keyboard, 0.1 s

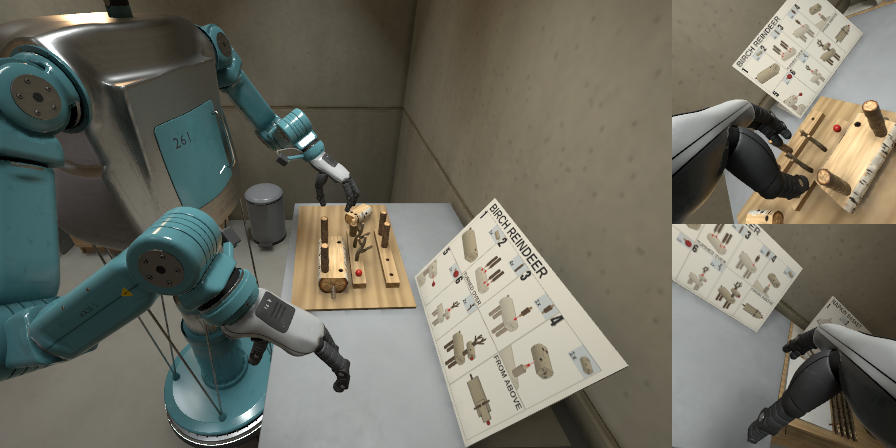R -47 404 234, 0 100 0, 97 0 -22, 96, tips 15 -12 123, 24 105 124, 6 106 125. L 5 466 732, 5 100 -3, -95 5 30, 55, tips 15 -12 124, 25 -81 126, 6 -81 125. Base. Camera 1460, 1 59 81, 100 -1 0

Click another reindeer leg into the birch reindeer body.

L> d21 f2 w3
